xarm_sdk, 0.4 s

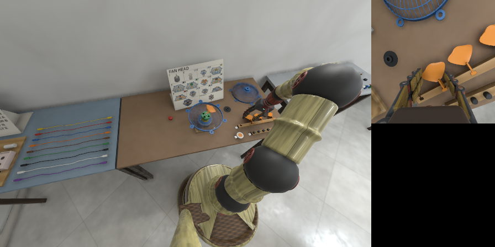R 475 -360 38, 13 14 -98, -46 -87 -18, 61. Base. Camera 43 177 792, 51 -8 -86, -15 -99 0
arm.set_servo_cartesian([474.5, -360.0, 38.4, -169.5, -2.6, -28.4])
arm.set_gripper_position(395)
base.move(0.0, 0.0, 0.0)

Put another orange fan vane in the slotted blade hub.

arm.set_servo_cartesian([474.1, -360.7, 48.4, -169.4, -2.8, -28.4])
arm.set_gripper_position(334)
